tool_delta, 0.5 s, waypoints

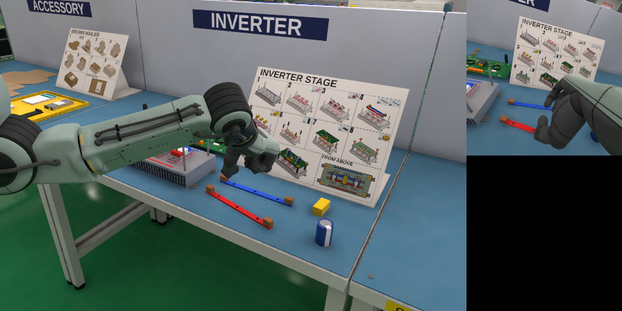R 20 408 701, -23 94 27, 76 0 65, 11, tips 22 34 128, 23 77 130, 8 52 89, -13 48 79. Base. Camera 517, 0 46 89, 100 0 0

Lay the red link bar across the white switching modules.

R454501556504503491501t500500501i500502501m500500501r500500501 B500500500
